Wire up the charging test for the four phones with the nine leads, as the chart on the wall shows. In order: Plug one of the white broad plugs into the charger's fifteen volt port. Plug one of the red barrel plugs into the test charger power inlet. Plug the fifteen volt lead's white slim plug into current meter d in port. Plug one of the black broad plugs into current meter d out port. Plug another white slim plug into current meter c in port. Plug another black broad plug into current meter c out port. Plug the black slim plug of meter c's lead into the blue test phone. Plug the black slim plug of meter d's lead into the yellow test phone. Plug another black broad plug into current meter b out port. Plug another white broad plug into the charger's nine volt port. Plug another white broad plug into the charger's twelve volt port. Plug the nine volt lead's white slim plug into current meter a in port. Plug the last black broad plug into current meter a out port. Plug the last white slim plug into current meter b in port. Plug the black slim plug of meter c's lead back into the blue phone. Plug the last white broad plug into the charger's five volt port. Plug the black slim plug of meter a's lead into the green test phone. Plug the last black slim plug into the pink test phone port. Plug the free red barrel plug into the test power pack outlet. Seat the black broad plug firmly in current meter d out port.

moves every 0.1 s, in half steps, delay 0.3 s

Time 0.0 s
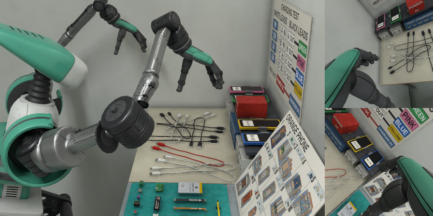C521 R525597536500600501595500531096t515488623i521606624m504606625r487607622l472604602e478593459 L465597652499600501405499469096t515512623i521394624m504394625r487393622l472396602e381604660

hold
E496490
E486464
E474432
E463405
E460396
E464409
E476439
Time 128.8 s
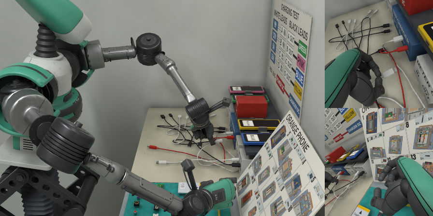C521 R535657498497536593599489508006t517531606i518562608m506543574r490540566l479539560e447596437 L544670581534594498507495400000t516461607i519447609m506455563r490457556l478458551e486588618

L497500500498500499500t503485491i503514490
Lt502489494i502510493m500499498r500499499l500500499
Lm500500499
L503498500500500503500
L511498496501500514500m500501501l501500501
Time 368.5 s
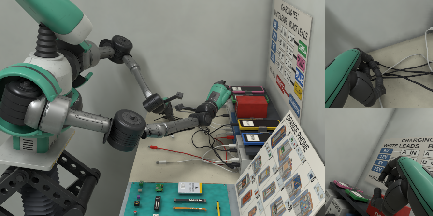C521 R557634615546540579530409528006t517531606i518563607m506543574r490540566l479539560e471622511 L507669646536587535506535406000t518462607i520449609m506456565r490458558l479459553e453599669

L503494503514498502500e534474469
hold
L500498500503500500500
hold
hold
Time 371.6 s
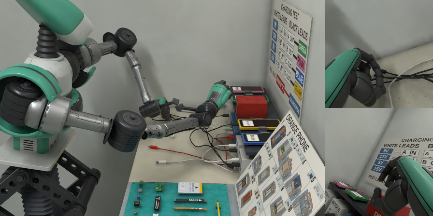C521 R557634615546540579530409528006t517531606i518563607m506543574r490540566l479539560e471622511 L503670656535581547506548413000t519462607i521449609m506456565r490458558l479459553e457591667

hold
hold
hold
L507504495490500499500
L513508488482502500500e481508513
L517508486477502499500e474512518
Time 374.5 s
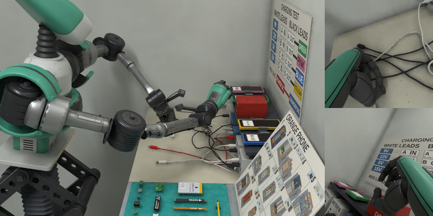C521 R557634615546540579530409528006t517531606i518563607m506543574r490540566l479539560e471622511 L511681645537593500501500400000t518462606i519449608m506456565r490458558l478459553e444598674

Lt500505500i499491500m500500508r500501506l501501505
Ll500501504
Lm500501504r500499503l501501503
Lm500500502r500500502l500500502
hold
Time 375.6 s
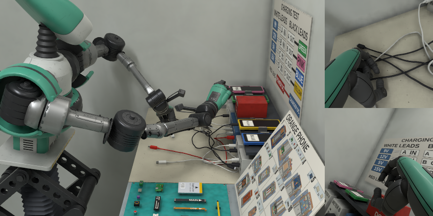C521 R557634615546540579530409528006t517531606i518563607m506543574r490540566l479539560e471622511 L511681645537593500501500400004t518467606i518439608m507456574r490460566l478461560e444598674

L559478498503510500500
L561492499503510500500
L545498499501508498500
hold
L503498500
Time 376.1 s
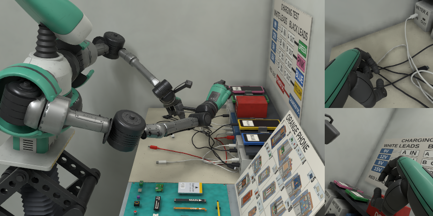C521 R557634615546540579529409528006t517531606i518563607m506543574r490540566l479539560e471622511 L521671645538593500495501400004t518467606i518439608m507456574r490460566l479461560e445596674

hold
hold
L510508495500474500500t500499500i500501499
L521514491499448502500t500497499i501504498m500500498r500500499l500500499e573500455
L527518487499438502500t500499500i500501500m499500500r499500500l501500500e586502439
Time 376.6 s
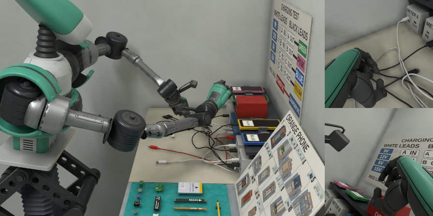C521 R557634615546540579529409528006t517531606i518563607m506543574r490540566l479539560e471622511 L526671645538592499493502400004t518467606i518439608m507456574r490460566l479461560e448596672

L525520490497442500500t500497499i500503499m500500499r500500499l500500499
L514526493500464500500t500495498i500505498m500500497r500500497l501500497
L504528498500486500500t500500501i500500501m500500501r500500501l500501500
L499526502t500501500i500501500m500500501r500500501l500500501
L499520502t499503502i499497502l500500502
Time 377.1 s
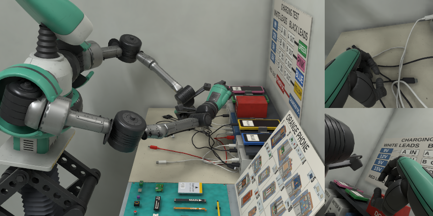C521 R557634614546540579530409528006t517531606i518563607m506543574r490540566l479539560e471622511 L531676643535593514536500407000t518464605i518442607m506456574r490460565l479461559e463597662

L500516500m500500501
L500514500
hold
hold
hold
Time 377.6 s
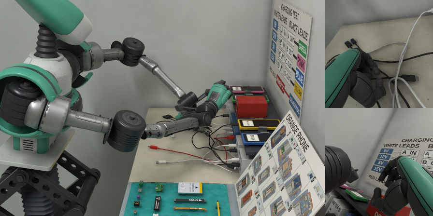C521 R557634615546540579530409528006t517531606i518563607m506543574r490540566l479539560e471622511 L531682644534593515539500408001t517465606i518441608m506457574r490460566l479461559e466600658

hold
Lt500496500i501505500
hold
hold
Li500505500
hold
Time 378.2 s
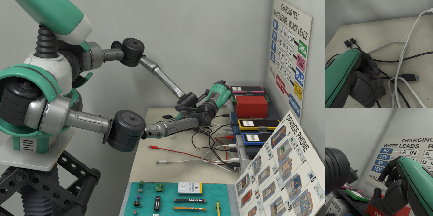C521 R557634615546540579529409528006t517531606i518563607m506543574r490540566l479539560e471622511 L531682644534593515539500408000t518463606i519443608m506457574r490460566l479461559e466600658

Lt500497501i501505500
Li501505499
Lt500496500
L500506500t500499499i500502498
L500506500t500496497i501506496m500500498r500500499l500500499
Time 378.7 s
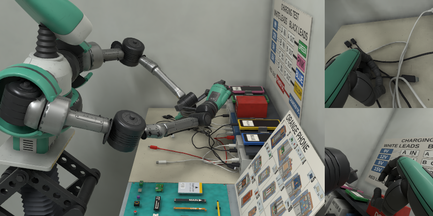C521 R557634615546539579529409528006t517531606i518563607m506543574r490540566l479539560e471622511 L531682644534593515539500408000t518461607i519448609m506457574r490460566l479461559e466600658

Lt500493496i501508495m500500497r500500497l501500497
Lt501492496i502509495m500500497
Lm500500497r500500497
Lm500500497r500500497l501500498
Lm500500497l500500498
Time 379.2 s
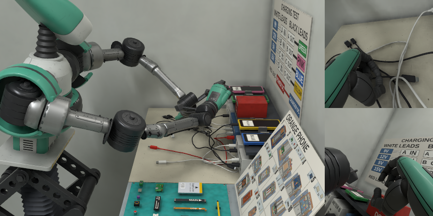C521 R557634615546540579529409528006t517531606i518563607m506543574r490540566l479539560e471622511 L531682644535593515539500408000t518461606i519448608m506457572r490460564l479461558e466600658

Lm500500497r500500497l500500498
Lm500500497r500500497l500500498
Lm500500497l500499498
Lm500500497r500499498l500499498
L501496498m500500497l500499498
L504480498m500499498r500499498
L508464499t501493496i502507495m500499498r499499499l500499499
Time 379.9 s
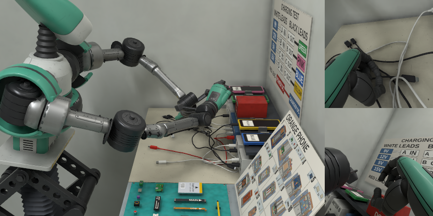C521 R557634615546540579529409528006t517531606i518563607m506543574r490540566l479539560e471622511 L531682644534593515539500408000t518461606i519448608m507456566r490460559l479460553e466600658

L508458499t500495498i501505497m500499499r499499499
L507456501t500496498i500504497r499498500
L506458502m500500501l500500501
L503460503m500500502r500499501
L499462502t500496498
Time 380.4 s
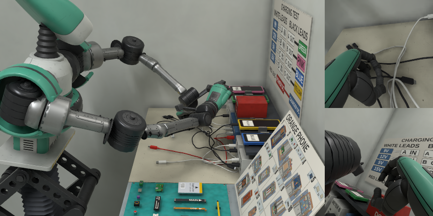C521 R557634615546540579530409528006t517531606i518563607m506543574r490540566l479539560e471622511 L532676643534593515539500408000t519461607i522449608m507455563r490459557l478459551e466598659

L497468503
L499484502
hold
hold
hold
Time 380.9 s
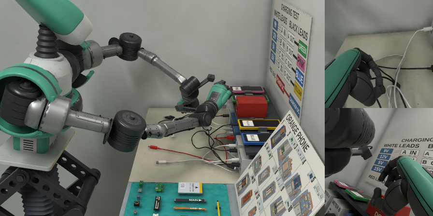C521 R557634615546540579529409528006t517531606i518563607m506543574r490540566l479539560e471622511 L533666644534593515538500408000t518461607i519448609m507455565r490457558l478459552e464594661

hold
L486492501
L472486502
L463486503
L463492503
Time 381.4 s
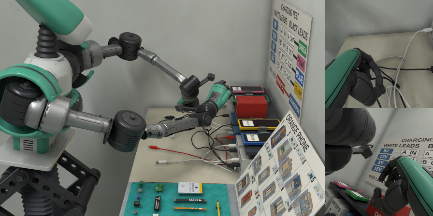C521 R557634615546540579530409528006t517531606i518563607m506543574r490540566l479539560e471622511 L533666644534593515539500408000t518461607i519448609m507455565r490457558l478459552e464594661

L463498503
L466502503
L480502502
L492500501
hold
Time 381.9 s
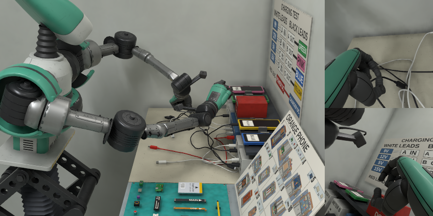C521 R557634615546540579529409528006t517531606i518563607m506543574r490540566l479539560e471622511 L524663645535593515538500408000t518461607i519448609m507455565r490457558l478459552e458594666

hold
hold
hold
hold
L502510494500510500500
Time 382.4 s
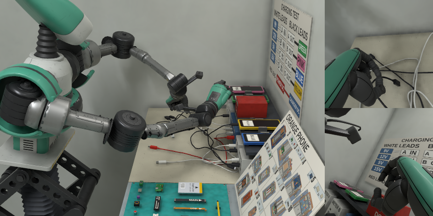C521 R557634615546540579530409528006t517531606i518563607m506543574r490540566l479539560e471622511 L522664645534593515539500408000t518461607i519448609m507455565r490457558l478459552e456594667

L503522487498520499500
L500528484498522499500
L495526488500522500500
L482526493500520500500
L471528497500516500500e482500511
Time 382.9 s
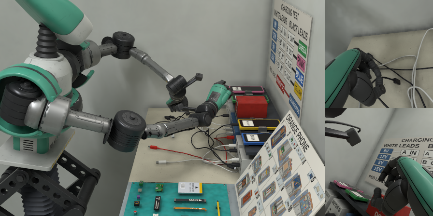C521 R557634615546540579530409528006t517531606i518563607m506543574r490540566l479539560e471622511 L522666644536593512532500405000t518461607i519448609m507455565r490457558l478459552e456595667

L469532500500512500500
L472534499500510500500
L476536500500510500500
L480534499500510500500
L487520500500506500500
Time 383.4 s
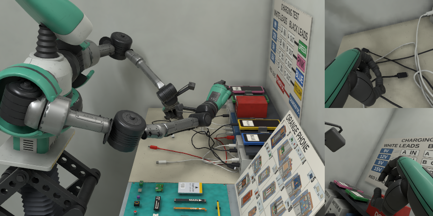C521 R557634615546540579529409528006t517531606i518563607m506543574r490540566l479539560e471622511 L517674641537593506516500401000t518461607i519448609m507455565r490457558l478459552e453596670

L494506500
hold
L500500500
hold
Lm500500501r500501501l501500501
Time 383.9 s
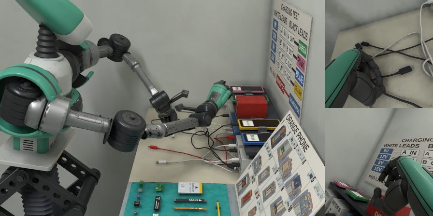C521 R557634615546540579529409528006t517531606i518563607m506543574r490540566l479539560e471622511 L513680641537593503510500400000t518461607i519448609m507455565r490457558l478459552e450598671

Lt500500499i500499499m500501504r500500502
Lt500505500i499493499m500500506r500503504l501502505
Lt500507501i499490500m500500506r500502507l500501503
Lt500507501i499491500m500500503
Lt499504500i499495500m500500502r500499503l500500502
Lm500501503r500500502
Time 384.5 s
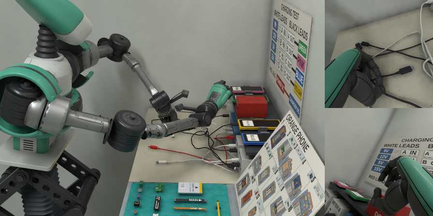C521 R557634615546540579530409528006t517531606i518563607m506543574r490540566l479539560e471622511 L513681641537593503510500400000t518462606i519446608m507456568r490458560l479459554e450598671

Lr500500501
L500494500l500500502
L500484500
L496472502
L492458506
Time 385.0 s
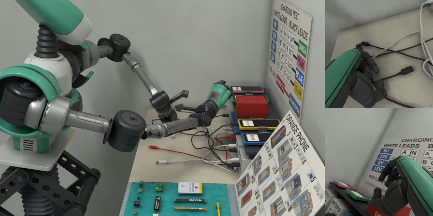C521 R557634615546540579530409528006t517531606i518563607m506543574r490540566l479539560e471622511 L513681641537593503510500400006t517468606i518437608m507457574r490460566l478460558e450598671

L488452511l501501500
L487456512
L488468511
L495484506
hold
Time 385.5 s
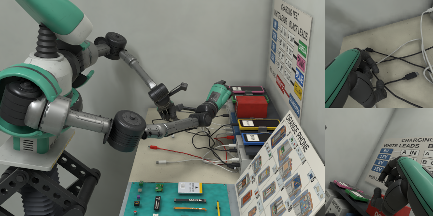C521 R557634615546540579529409528006t517531606i518563607m506543574r490540566l479539560e471622511 L512672642537593503510500400006t517469606i518437608m507457574r490460566l478461559e446596674

hold
hold
L495500506498482499500
L492498512497462500500
L492498519497446500500
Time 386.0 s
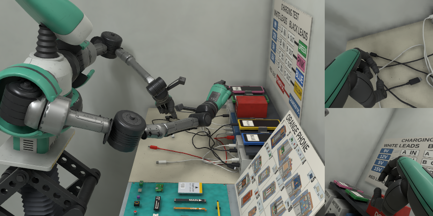C521 R557634615546540579530409528006t517531606i518563607m506543574r490540566l479539560e471622511 L510668644537593503510500400006t517469606i518437608m507457574r490460566l479461559e442596675

L492500522496436499500
L490500523497430497500e534496482
L489498525498428499500
L490498523497430497500
L490502523497430497500
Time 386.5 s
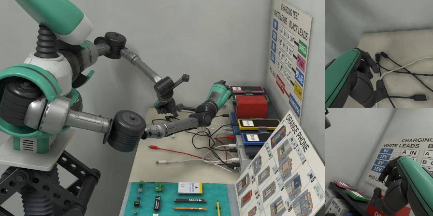C521 R557634615546540579530409528006t517531606i518563607m506543574r490540566l479539560e471622511 L509668648535593515545497411006t517469606i518437608m507457574r490460566l479461559e447596673

L491508526497430497500
L491512526497430497500
L491512526500432497500
L492512525500436497500
L493510520500448497500
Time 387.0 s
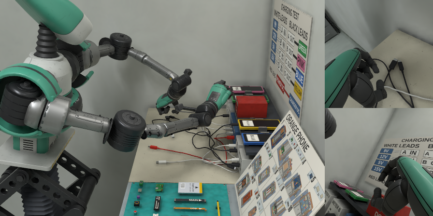C521 R557634615546540579530409528006t517531606i518563607m506543574r490540566l479539560e471622511 L506669656521593531590494457006t517469606i518437608m507457574r490460566l479461559e453596669

L495508515500462497500
L498504509500480497500e500496500
hold
L500498500500500500500
hold
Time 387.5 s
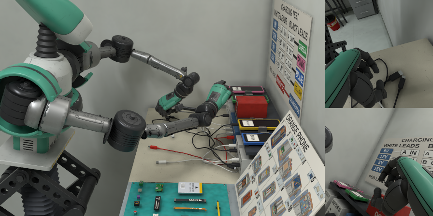C521 R557634615546540579530409528006t517531606i518563607m506543574r490540566l479539560e471622511 L503672662504592538599492509006t517469606i518437608m507457574r490460566l479461559e454599668

L499504504499500502500t501503500i500497500
L496522520488494508500t500505500i499496500
L493540536477488515500
L494540532481492510500
L497530516492498503500i500499500
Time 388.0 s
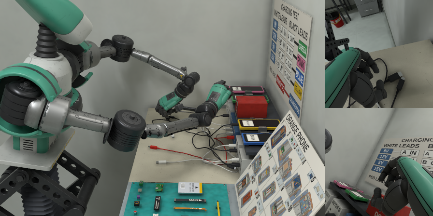C521 R557634615546540579530409528006t517531606i518563607m506543574r490540566l479539560e471622511 L503672663503593538599492512007t517469606i518437608m507457574r490460566l479461559e455598668

L499518502
L501510496
L502506491
L503504487
L503502481
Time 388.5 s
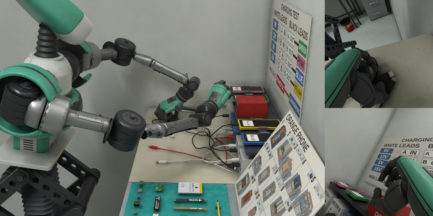C521 R557634615546540579530409528006t517531606i518563607m506543574r490540566l479539560e471622511 L502681668494596527598501518013t517473606i517433608m507457574r490460566l479461559e457601667

L502502483
hold
L501504498
hold
hold
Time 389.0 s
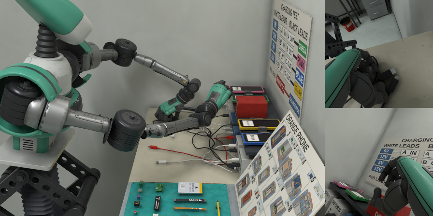C521 R557634615546540579529409528006t517531606i518563607m506543574r490540566l479539560e471622511 L502682665495596527598501518013t517473606i518434607m507457574r490460566l479461559e458602666

L500498500500500500500t500497500i499501501
L498492499t500495500i500504501
L500492494500498500500t500497500i500500501
L501496490500496500500t500498499i500502499m500500499r500500499
L501504493t500501500i500502500m499500500r500499500
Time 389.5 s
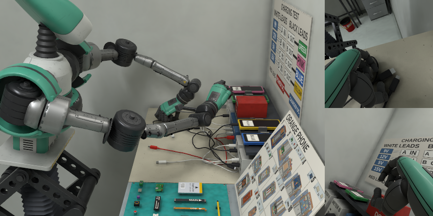C521 R557634615546540579530409528006t517531606i518563607m506543574r490540566l479539560e471622511 L502682664494596527598501518012t517472606i517434607m507457574r490460566l479461559e458602666

L500510497t500501500i500502500
L500508500t501498499i501504499m500500499r500500499l500499499
Lt501500500i500501500m500500501r500501500l500500501
Lt500497500i500503499m500500499r500500499l500500499
Lt500495499i500505498m500500497r500500497l500500498
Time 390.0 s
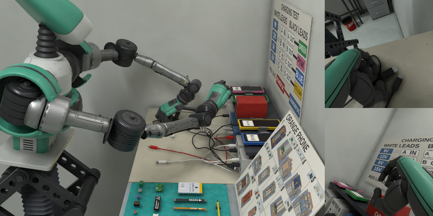C521 R557634615546540579529409528006t517531606i518563607m506543574r490540566l479539560e471622511 L502682663494596527598501519008t517470606i518437608m506457574r490459566l479461559e458602665

Lt500492498i501507497l501500497
Lt501487494i502512494m500500497r500500497l501499497
Lt502483491i503515491m500500497r500500497
Lt502486493i503513494m500500497l500500498
Lt501490496i502510496m500500497r500500497l500500498
Lt500494498i501507498m500500497l500500498
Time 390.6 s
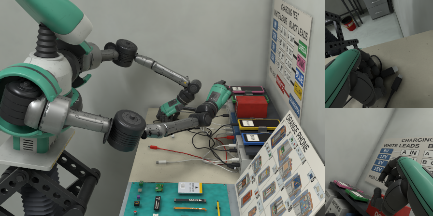C521 R557634615546540579530409528006t517531606i518563607m506543574r490540566l479539560e471622511 L502682663494596527598501519000t518462603i519445604m506457570r490460563l479461556e458602665

Lt500495498
Lt500499499i500502499m500500501r500500501l500500501
Lt500504502i500496501m500500502r500500502l501501503
Lt500508503i499492501m500500507r500499505l500501505
Lt499508503i498492502
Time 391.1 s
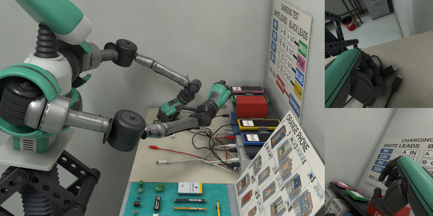C521 R557634615546540579529409528006t517531606i518563607m506543574r490540566l479539560e471622511 L502682663494596527598501519000t518460605i519446606m506457566r490460559l479460553e458602665

Lt499507502i498492502r500499503
Lt499505501i499494503m500500502r500500502l500500502
Lt499504500i499495502m500499502
Li499495502r500500502
hold
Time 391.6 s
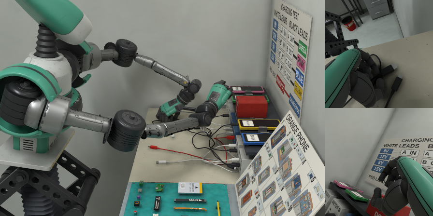C521 R557634615546540579529409528006t517531606i518563607m506543574r490540566l479539560e471622511 L502682663494596527598501519003t518467606i518440606m506457572r490459564l478461558e458602665

Li499496503
L497496500499500502500i499496503
L497494500499498502500
L500494497500488500500t500499500
L501496493501480498500t500498500
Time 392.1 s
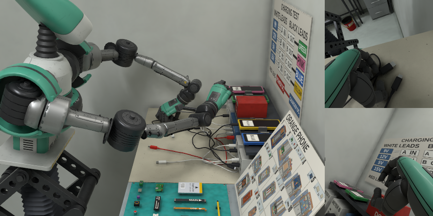C521 R557634615546540579530409528006t517531606i518563607m506543574r490540566l479539560e471622511 L502682663494596527598501519008t517470606i518437607m506456574r490459566l478461560e458602665

L501504496i500501500
L501510498500496500500i500503499
hold
Li500503499
Lt501499499i501503498r500500499
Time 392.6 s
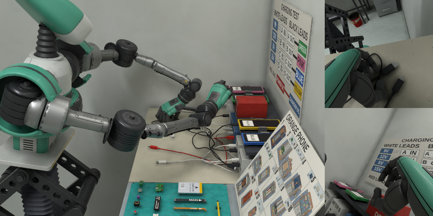C521 R557634615546540579529409528006t517531606i518563607m506543574r490540566l479539560e471622511 L502682662491596526596501528008t517469606i517434609m506456574r490459566l478461560e458602665

Lt501496498i501506497m500500497r500500497l501499498
Lt501492497i502509496
L497500500t501486493i502513493m500500497r500500497l501500497
Lt502483491i503515491m500500497r499500497l500500497
Lt502486493i503512494m500500497
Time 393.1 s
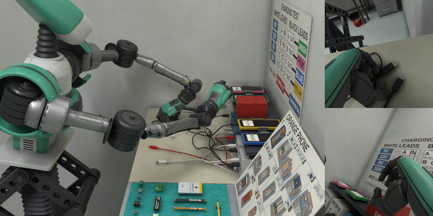C521 R557634615546540579530409528006t517531606i518563607m506543574r490540566l479539560e471622511 L502682662491596526596501529003t518466605i518440606m506456573r490459565l479461559e459603665

Lt501489495i502510496m500500497r500500497l501500498
Lt500493497i501507497m500500497r500499497l501499498
Li502508497m500500497l501499498
L497492500t501490495i502510495m500500497r500499497l500500498
L494486500t501488494i502512494m500500497l500500498
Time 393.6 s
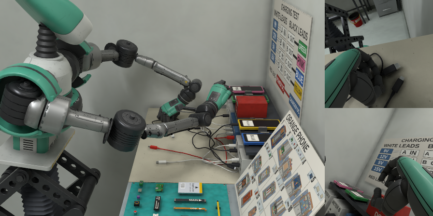C521 R557634615546540579529409528006t517531606i518563607m506543574r490540566l479539560e471622511 L502682662491596526596501529000t518459604i519446605m507456568r490459561l479461555e459603665

L492482501m500500497r500499497l500500498
L492482501t501492496i501508496m500499498
L496486499i501508496l500499499
Lr499499499
L500500500
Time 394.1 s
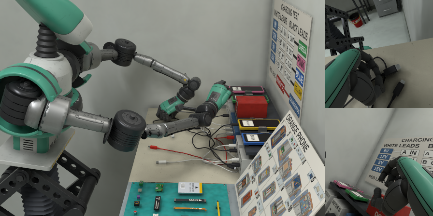C521 R557634615546540579530409528006t517531606i518563607m506543574r490540566l479539560e471622511 L501679662491596526596501529000t518459605i520446607m507456563r490458557l479460552e457602666

Lt501492495l500499500
hold
hold
L503506500
L508516499
L510516498
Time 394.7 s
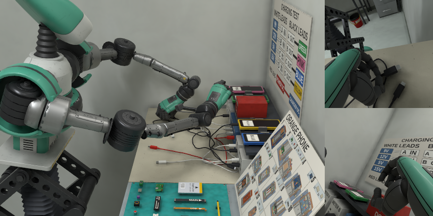C521 R557634615546540579530409528006t517531606i518563607m506543574r490540566l479539560e471622511 L501678662491596526596501529000t518460606i519446607m507455563r490457556l478458551e456601667

hold
L500500500
hold
hold
hold
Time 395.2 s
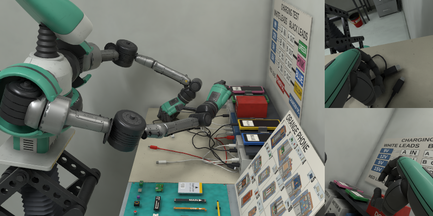C521 R557634615546540579530409528006t517531606i518563607m506543574r490540566l479539560e471622511 L502681662491596526596501529000t518460606i519446607m507455563r490457556l478458551e458603665

hold
Lt501497497i501503497m500500502r500501502l500501501
Lt500505500i500495500m500501507r500501503l501502505
Lt500510501i499490501m500503508r500502506l501503506
Lt499511502i498489502m500501509l501502507
Lt499507501i498493501
Li499498500r500500502l500500502
